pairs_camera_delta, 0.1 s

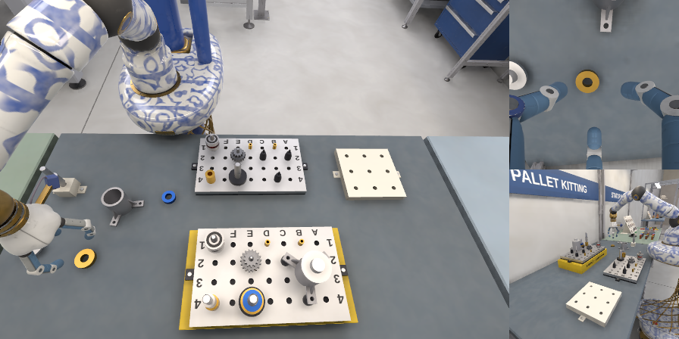R -405 158 523, -5 51 86, 82 52 -26, 66, tips 0 -41 147, 36 21 147, -35 21 147. Base. Camera 1525, 5 -53 -85

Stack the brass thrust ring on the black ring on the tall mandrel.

position x=-14 y=+31 z=+35 rotation rx=-0.6 ry=-0.4 rz=+0.0 grip=+1 thumb thumb_x=+0 thumb_y=+0 thumb_z=+0 index index_x=+0 index_y=+0 index_z=+0 middle middle_x=+0 middle_y=-1 middle_z=+0 | base forward=+0 left=+0 turn_left=+0.0
